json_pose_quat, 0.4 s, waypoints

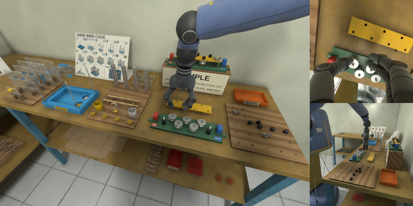R 647 100 79, -1 0 -100, 34 -94 -1, 43, tips 0 -33 176, 15 32 178, -15 32 178. Camera 135 27 545, 69 27 -67, 36 -93 0
{"arm": {"position": [0.647, 0.100, 0.079], "rotation": [0.003, -0.985, -0.172, 0.003], "gripper": 0.043, "thumb": [0.000, -0.033, 0.176], "index": [0.015, 0.032, 0.178], "middle": [-0.015, 0.032, 0.178]}}

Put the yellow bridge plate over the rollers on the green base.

{"arm": {"position": [0.677, 0.089, 0.080], "rotation": [0.001, -0.992, 0.128, 0.002], "middle": [-0.015, 0.031, 0.178]}}
